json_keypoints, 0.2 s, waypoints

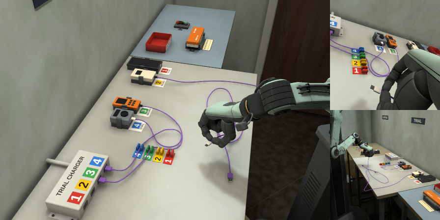R 117 296 951, 0 13 -99, 88 48 6, 0, tips 23 46 128, 25 63 131, 8 54 76, -13 51 68. Base. Camera -536 576 1620, 77 -16 -62, -20 -98 1
{"arm": {"points": [116.8, 280.5, 1070.2, 108.0, 291.7, 950.6, 125.6, 301.2, 951.9], "thumb": [22.6, 46.4, 128.5], "index": [25.4, 63.5, 130.7], "middle": [8.5, 54.0, 76.4], "ring": [-13.4, 51.2, 67.6]}, "base": [0.0, 0.0, 0.000]}

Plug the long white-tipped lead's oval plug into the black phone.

{"arm": {"points": [183.2, 314.2, 1146.0, 175.1, 324.5, 1026.3, 192.6, 334.2, 1027.6], "thumb": [23.6, 54.5, 124.5], "index": [26.5, 55.5, 126.8], "middle": [8.5, 54.0, 75.4], "ring": [-13.4, 51.0, 67.8]}, "base": [0.2, 0.0, 0.001]}
